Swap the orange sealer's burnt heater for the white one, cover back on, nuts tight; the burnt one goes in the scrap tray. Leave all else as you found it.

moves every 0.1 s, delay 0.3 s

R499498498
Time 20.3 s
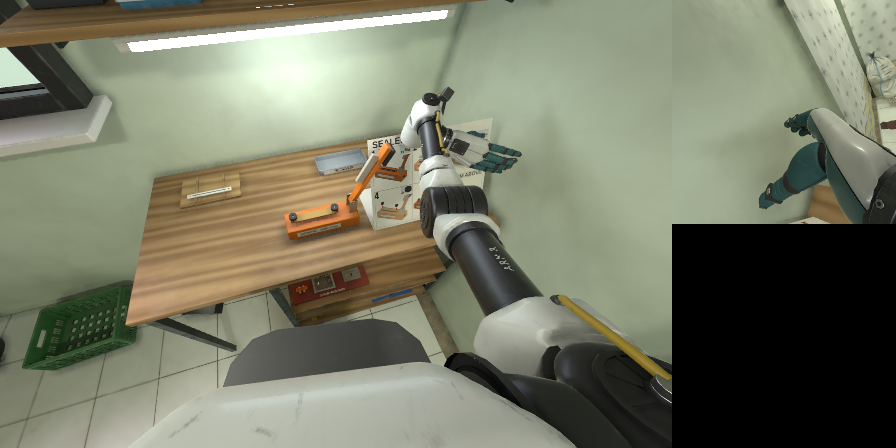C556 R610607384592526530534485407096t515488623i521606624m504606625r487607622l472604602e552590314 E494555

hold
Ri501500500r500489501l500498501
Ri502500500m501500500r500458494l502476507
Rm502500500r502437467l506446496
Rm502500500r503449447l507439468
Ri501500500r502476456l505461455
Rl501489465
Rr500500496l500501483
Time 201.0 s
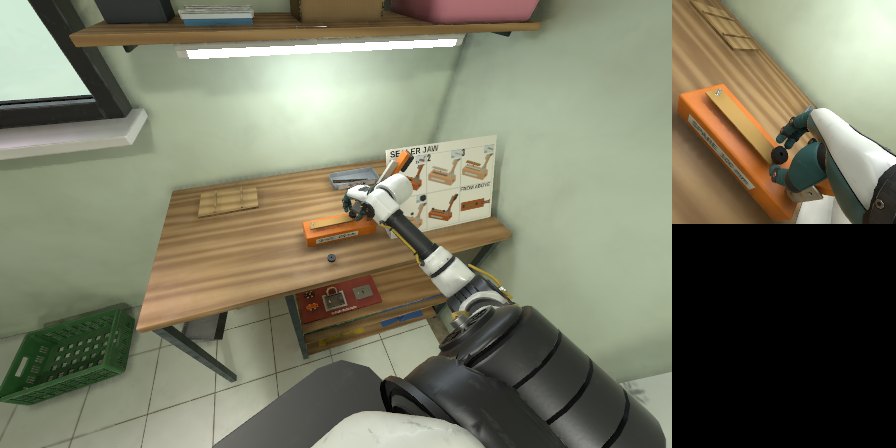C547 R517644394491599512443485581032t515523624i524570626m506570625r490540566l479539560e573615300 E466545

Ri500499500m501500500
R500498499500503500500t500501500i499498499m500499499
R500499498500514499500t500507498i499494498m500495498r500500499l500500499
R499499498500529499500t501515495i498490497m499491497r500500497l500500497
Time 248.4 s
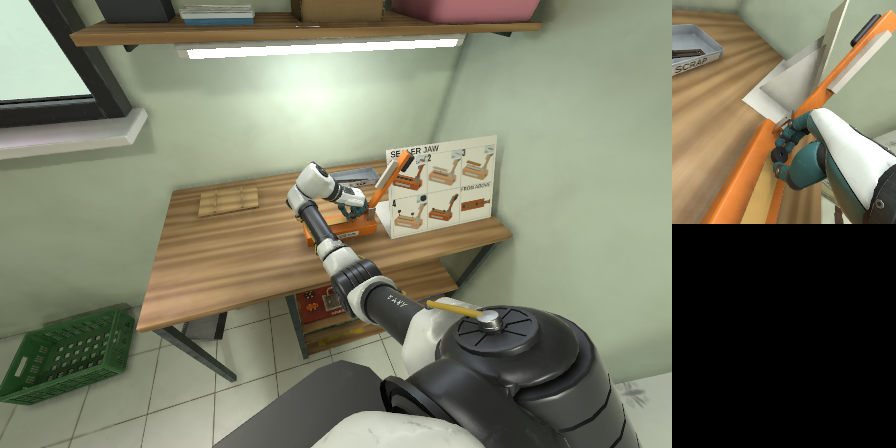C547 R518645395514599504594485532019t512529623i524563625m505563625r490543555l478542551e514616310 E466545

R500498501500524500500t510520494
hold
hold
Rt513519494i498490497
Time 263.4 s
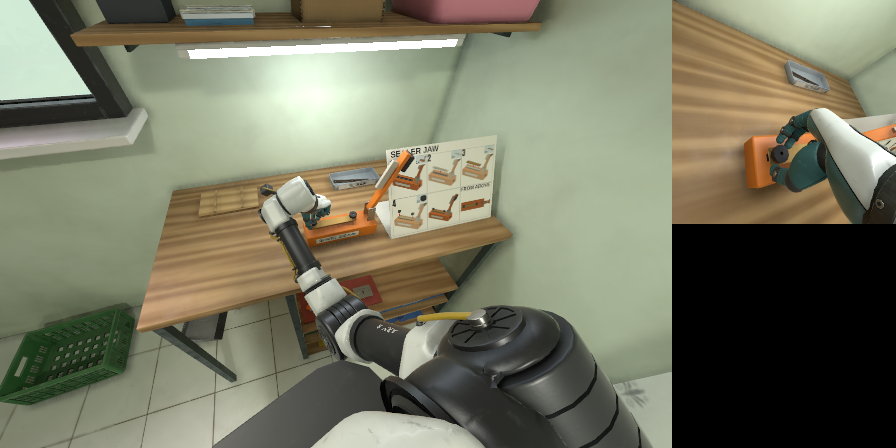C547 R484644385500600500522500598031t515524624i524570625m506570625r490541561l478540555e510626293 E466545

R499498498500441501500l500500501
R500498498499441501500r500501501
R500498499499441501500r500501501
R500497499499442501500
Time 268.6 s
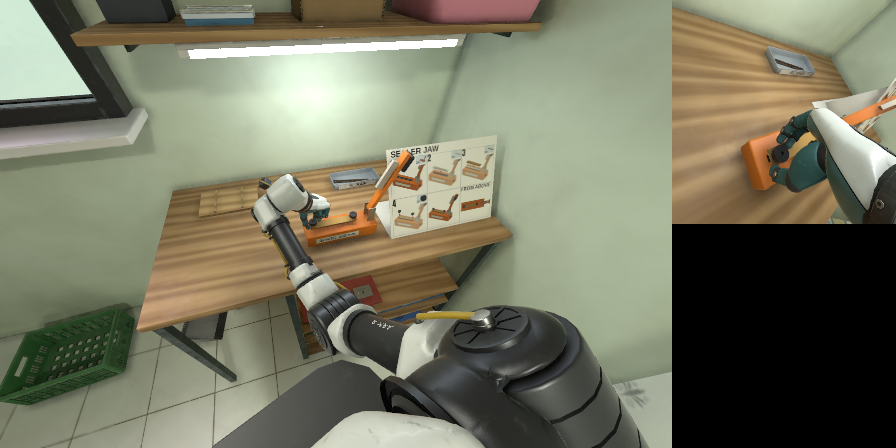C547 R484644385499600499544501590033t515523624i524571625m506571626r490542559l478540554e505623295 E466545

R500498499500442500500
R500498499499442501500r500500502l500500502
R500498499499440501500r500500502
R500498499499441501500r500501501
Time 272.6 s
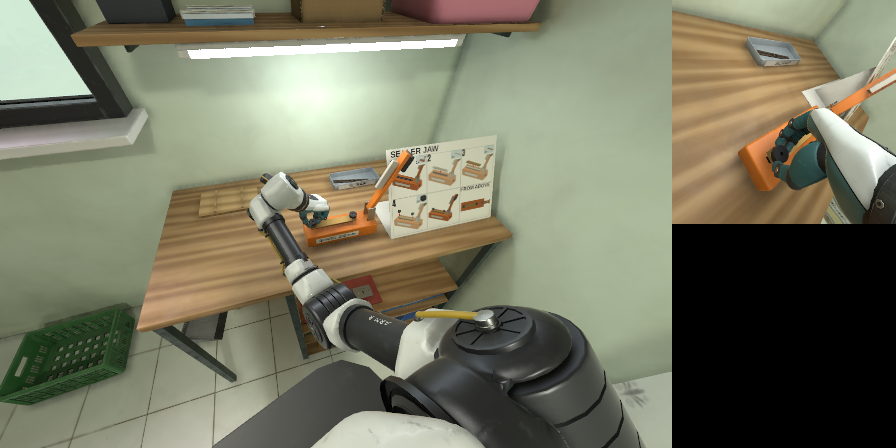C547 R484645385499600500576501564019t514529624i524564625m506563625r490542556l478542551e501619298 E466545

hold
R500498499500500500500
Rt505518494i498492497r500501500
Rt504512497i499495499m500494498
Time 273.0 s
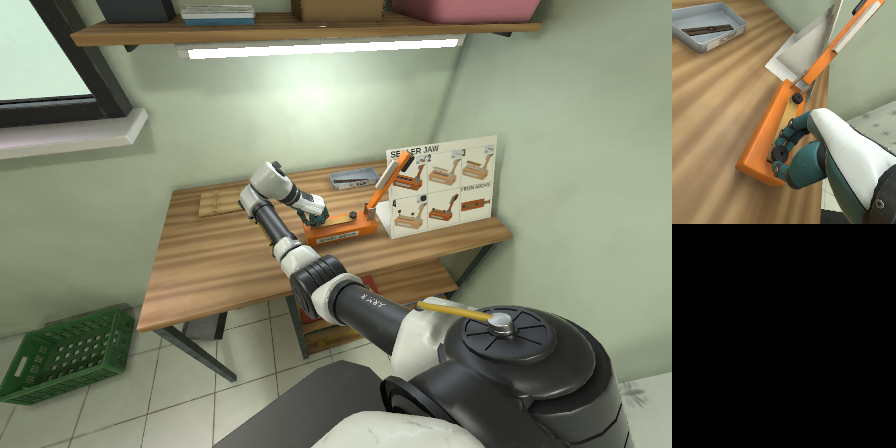C547 R484645385500600500597500526019t514529624i524564625m506563625r489543556l478542551e495608307 E466545

Rt501505499i500498499m500497499r500500499
R499498499500497500500t500499500i500501500m500501500r500499500
R499498499500480500500t500497500i500503500m500503500
R499498499500460500500t500496500i500505500m500505500
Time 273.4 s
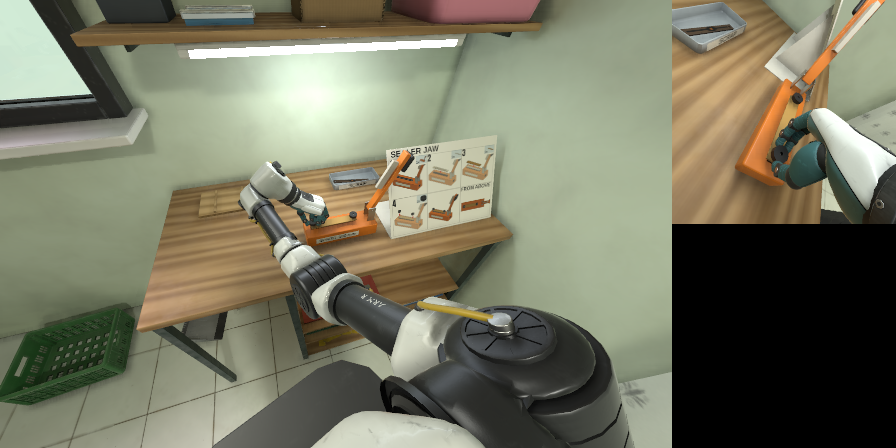C547 R484644385500600500597500526019t514529624i523564625m506563625r490543556l478542551e495608307 E466545

R500499498500446500500t500496500
R500498498500440500500i500501500
R501498498501438500500t501498500i500501500m500503500r500500503l501498502
R501498499501438500500i500501501r500499504l500499503
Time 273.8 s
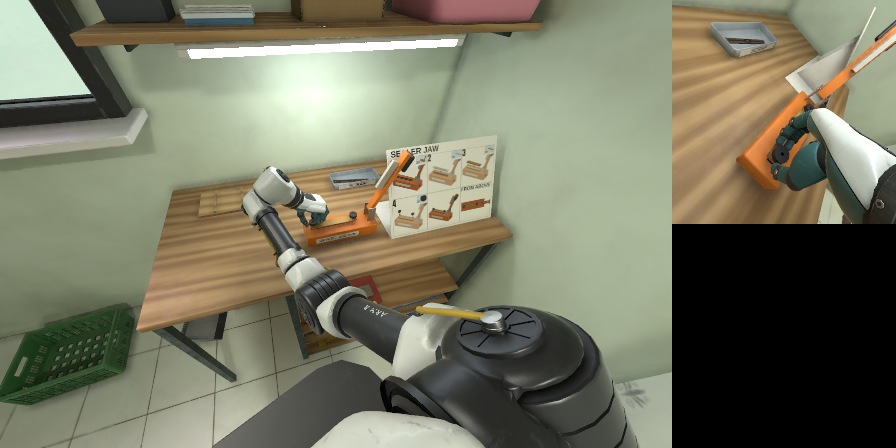C547 R484644385500600500581501559027t514525624i524568625m506567625r490542556l478542551e498614302 E466545

R500499499501440500500r500498507l500499504
R499498499500441500500l500499503
R499498499500442500500r500500504l501498504
R500498499500442501500r500500502
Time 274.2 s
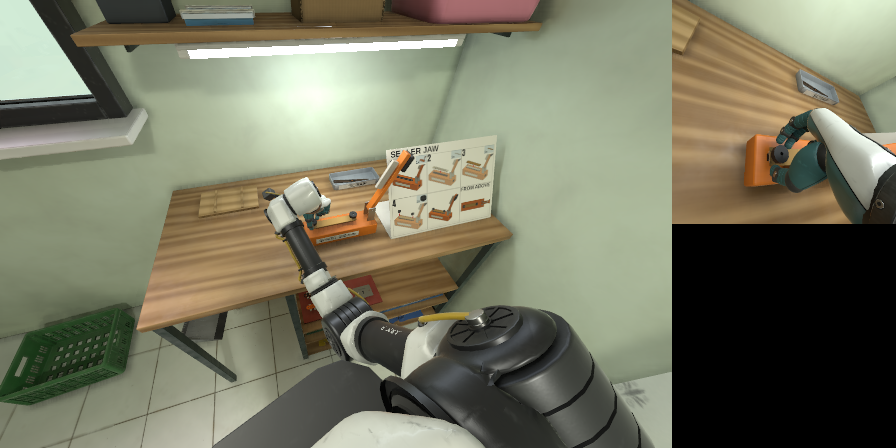C547 R484644385500600500507500600032t515523624i524570625m506570625r490541559l478541553e510626293 E466545

R500499498499442501500r500500502l501499503
R500499498499441501500r500500502
R500498499499441501500
R500498499499441501500
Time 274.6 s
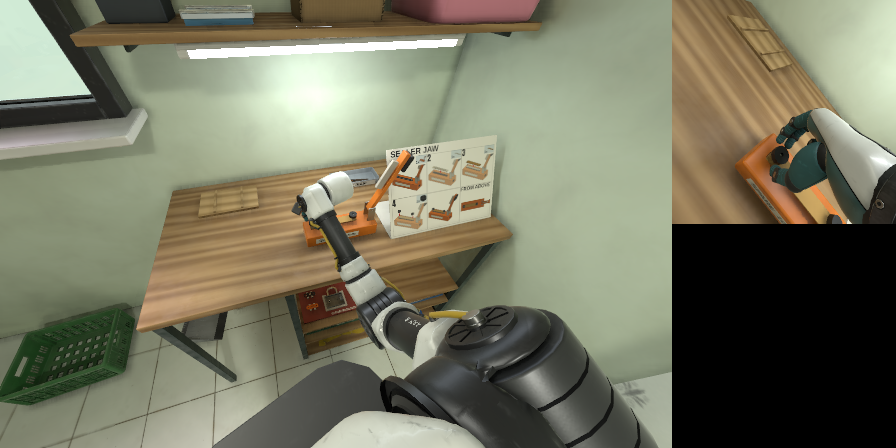C547 R484644385501600501432500573032t515523624i524570626m506571625r490540564l479539558e528627299 E466545

R500497499499444501500
R500497499499449501500
R500497499499455500500
R500497498499462500500
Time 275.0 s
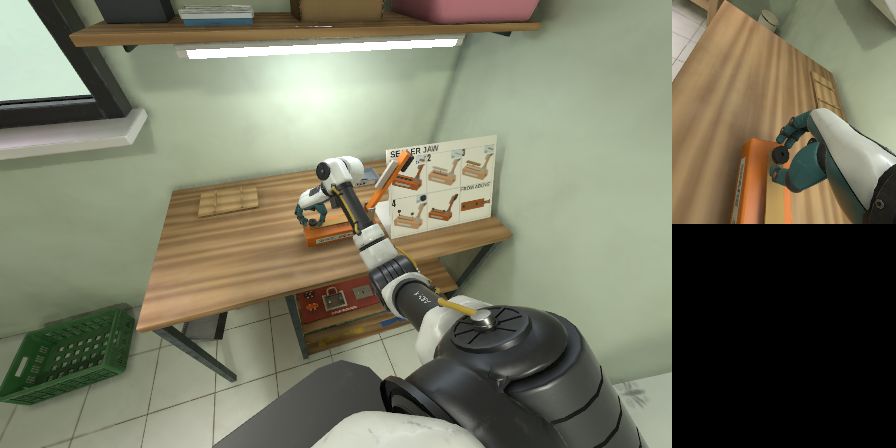C547 R484645385501600501400501500032t515523624i524570626m506571625r490540566l479539559e534616313 E466545

R499497497500477500500
R500497497
R501498498
R501498499500500500500
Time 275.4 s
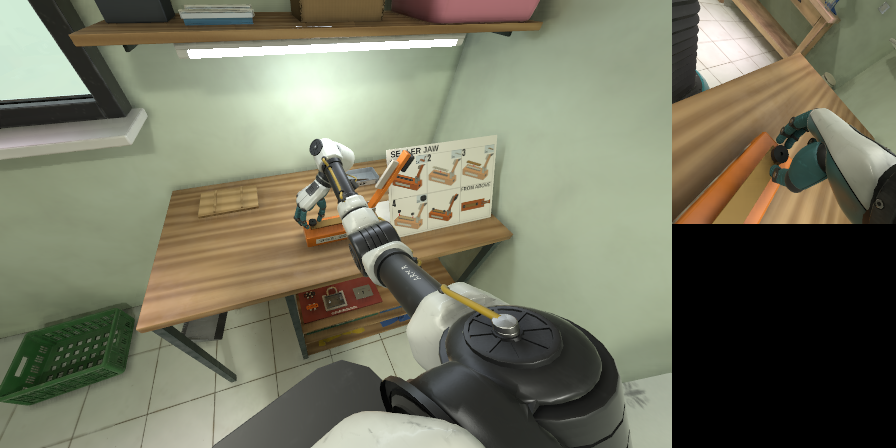C547 R484645385500600500417499444032t515523624i524570626m506571625r490540566l479539559e522601324 E466545

hold
R499498498
hold
hold
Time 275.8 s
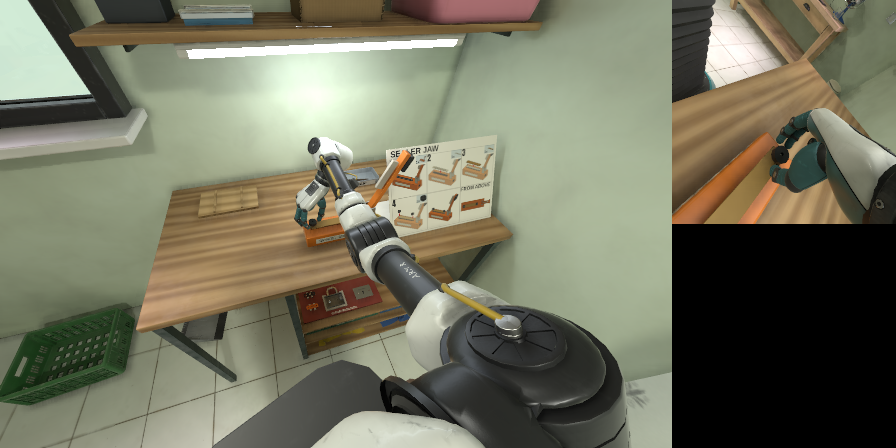C547 R484645385500600500419500442032t515523624i524570626m506571625r490540566l479539559e520599326 E466545

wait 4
R501497498500501500500t500504500i500494500m500495500
hold
R500498498500502500500t500504500i500494500m500495500
Rt500503500m500496500
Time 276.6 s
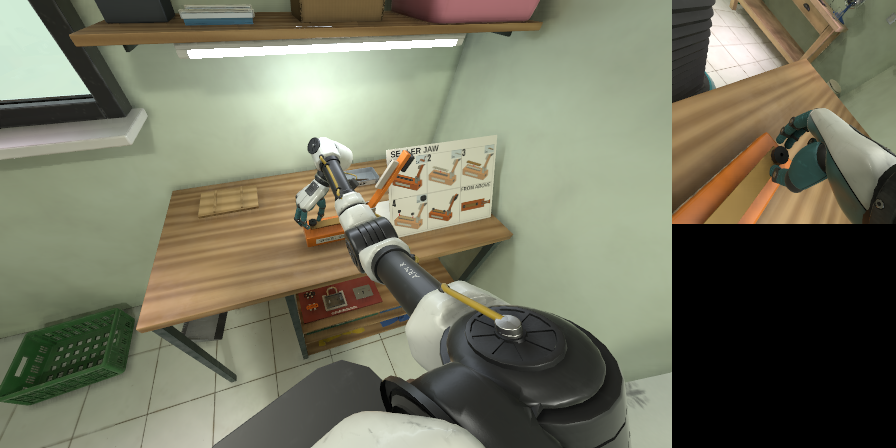C547 R484644385500600500419500442032t515523624i524570626m506571625r490540566l479539559e520599325 E466545

R500498499500502500500t500499500m501500500
R500498499500505500500t501507499i499496499m500497499r500500499
R500498499500518500500t502515496i499492497m500494497r500500497l500501498
R500498498501533500500t501514496l501500497
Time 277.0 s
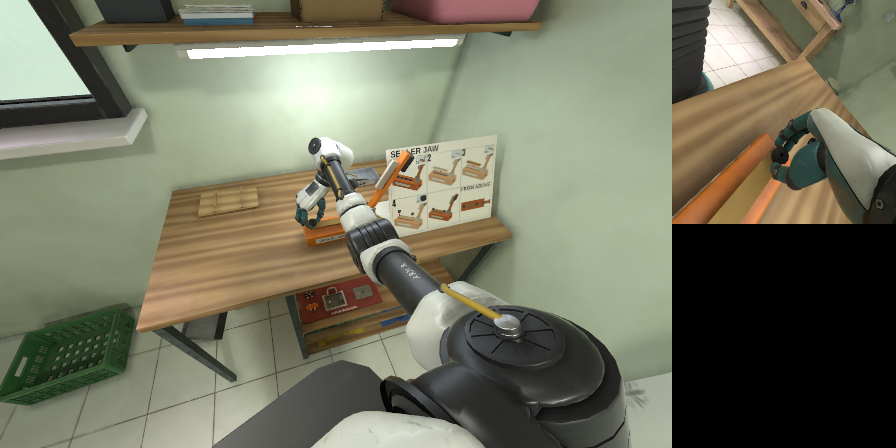C547 R484644385500600500417500444022t515526624i524564626m506564625r490540566l479539559e521600325 E466545

R501498498501546500500t501514497i499491498m499493498r500500497l501500497
R500498498500553500500t501514496i498491498r500500497l501501497
R500498498500557500500t503517495i498489497m499491497r500500497l501500498
R499499498500559500500t503518494m500490496r500500497l500500498
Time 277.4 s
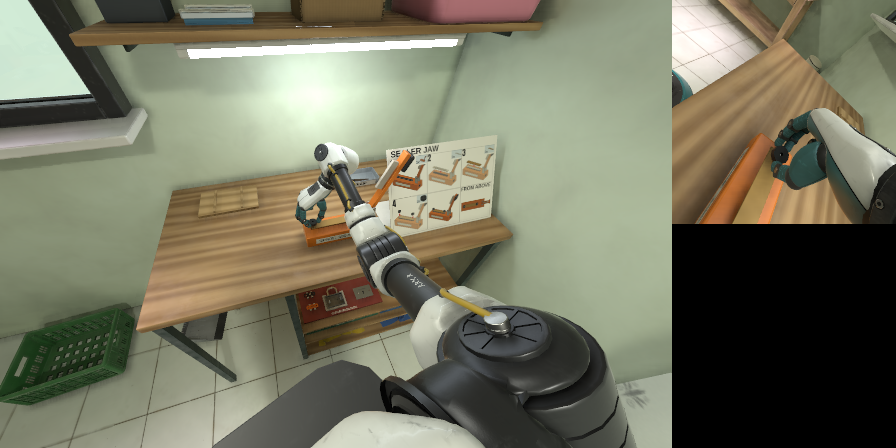C547 R484644385500600500404500472019t515529624i524563625m507564624r490540563l479539557e527607321 E466545

R499499499500559500500t503514496i498490497m500492497r500501497l500500498
R500499499500559500500t502512497i498491497m500493497l500500498
R500499499500558499500t502511497i498492497r500501497l500501498
R500499498500558499500t502510498i499493498m500494498
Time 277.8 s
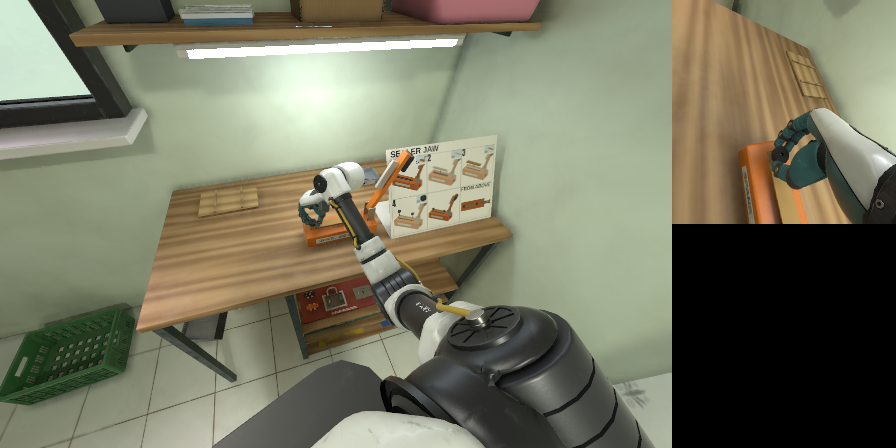C547 R484644385500600500413500549018t514529624i524562626m506564625r490540560l479539554e536621308 E466545

R500499498500558499500t502509498m500495499r500501498
R500499498500560498500t501511497i498492498m500495498l500501499
R500499498499561498500t501510497r500501499
R500499498499563498500t501509498i498493498m500496498r499501499
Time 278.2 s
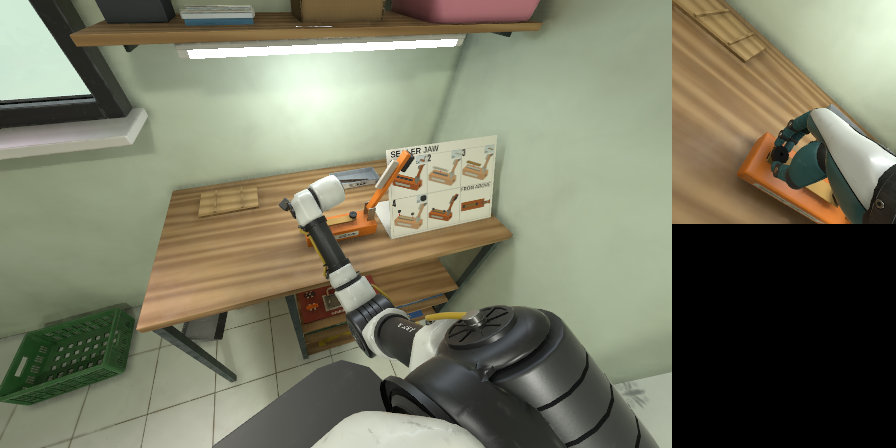C547 R484644385498600500477500597019t515529624i524563626m506564625r490541557l479540552e523628296 E466545

R500499498499563498500t500508498l500501500
R499499498500562498500t500511497i499492497m500496498
R499499498500559499500t500512496i499491497m500495498r500501500
R500498497500541499500t501513496m500494498
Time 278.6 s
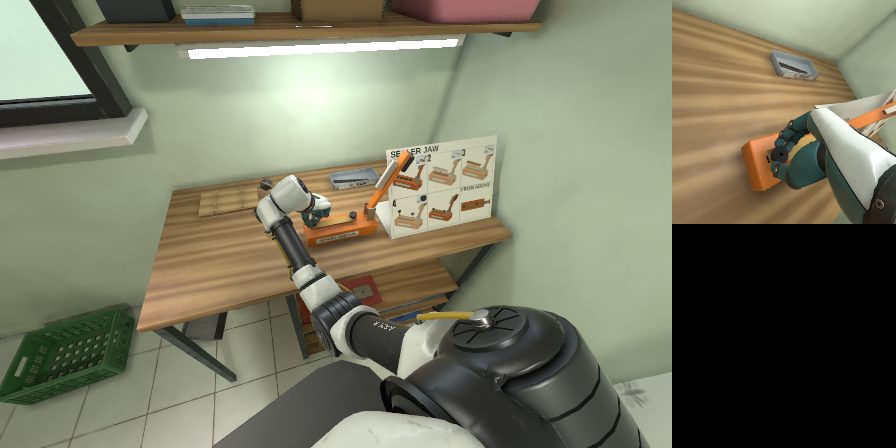C547 R484644385499600500559501581020t515528624i524563626m506563625r490542556l478541551e505623295 E466545

R501497497500519499500t502516495i498490497m500492497
R500498497500505500500t502519494i498488496m500491497
R500498498t502520494
Ri497488496
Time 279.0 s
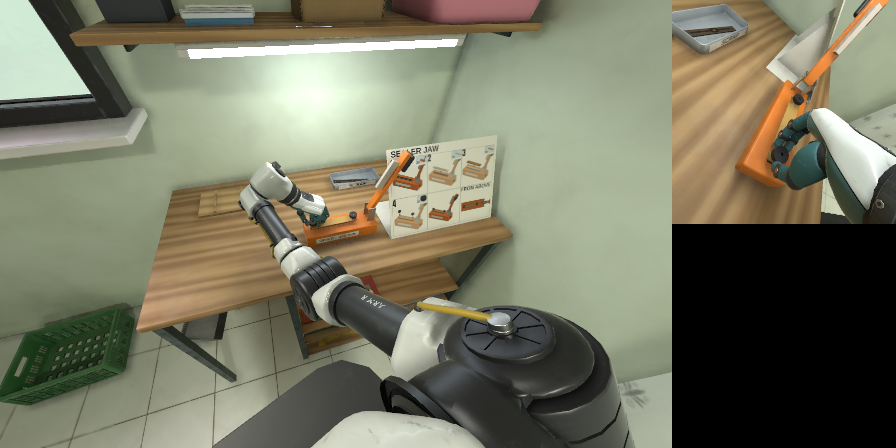C547 R484644385500600500597500525019t515529624i524562625m506563625r490543556l478542551e495608306 E466545

Rt501518495i497489497m499492497
Rt500508498i499495499m500497499
R500498498500497500500t500499500i501500500m500501500
R500498498500482500500t500497500i501502500m500503500
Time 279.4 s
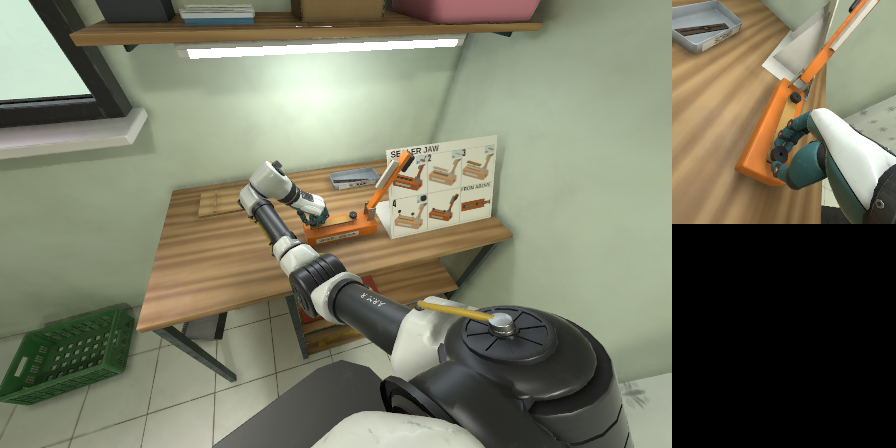C547 R484644385500600500597500523019t515529624i524562625m507563625r490543556l478542551e495607307 E466545

R499499499500462501500t500496500i500505500m500505500
R499498499500447501500t499495500i499508499m500507500r500499502l500499501
R500498499500440500500t500498500m500505500r500498506l501498505
R501498499501438500500t500499500i499503500r500499504l500499503
